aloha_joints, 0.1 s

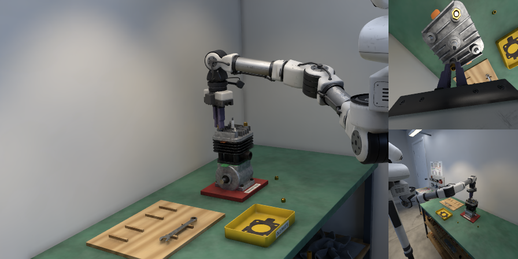R joints 52 105 -90 56 -77 98 119, 839 -254 252, 0 0 -100, -91 41 0, 12. Torso joints 661. Base. Camera -61 1241 680, 54 -80 -25, -84 -55 -6
[0.908, 1.840, -1.580, 0.986, -1.342, 1.708, 2.082, 0.11, 0.661, 0.000, 0.000, 0.000]

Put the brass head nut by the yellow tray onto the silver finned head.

[0.909, 1.856, -1.608, 0.991, -1.314, 1.694, 2.571, 0.20, 0.661, 0.000, 0.000, 0.000]
